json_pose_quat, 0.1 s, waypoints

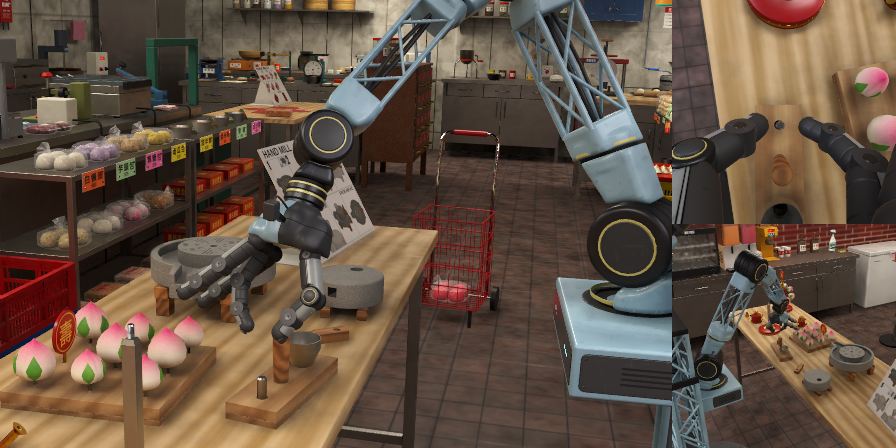R 603 313 137, 18 48 -86, 96 -28 5, 30, tips 0 -28 176, 30 122 159, 0 25 178, -30 125 157. Camera 313 1403 539, 17 -96 -22, -98 -18 3
{"arm": {"position": [0.603, 0.313, 0.137], "rotation": [0.139, -0.766, -0.585, -0.227], "gripper": 0.030, "thumb": [0.000, -0.028, 0.176], "index": [0.030, 0.122, 0.159], "middle": [0.000, 0.025, 0.178], "ring": [-0.030, 0.125, 0.157]}}

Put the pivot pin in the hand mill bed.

{"arm": {"position": [0.603, 0.316, 0.115], "gripper": 0.031, "thumb": [0.000, -0.029, 0.176], "index": [0.030, 0.126, 0.156], "middle": [0.000, 0.026, 0.178]}}
